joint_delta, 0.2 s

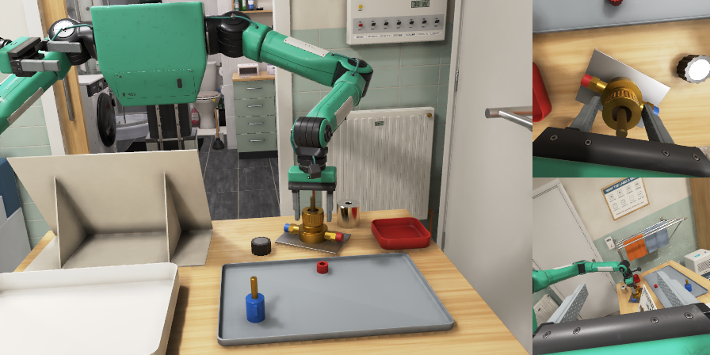R joints 41 39 -19 112 -66 60 -24, 559 -124 472, 13 99 -7, 96 -14 -23, 110. L joints 53 58 -69 92 -110 79 16, 580 406 68, 1 0 -100, -28 -96 -1, 67. Torso joints 769. Base. Camera 1676 221 551, -94 6 -32, 8 100 -4

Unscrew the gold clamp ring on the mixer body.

L513503482501509492239500 B500500500
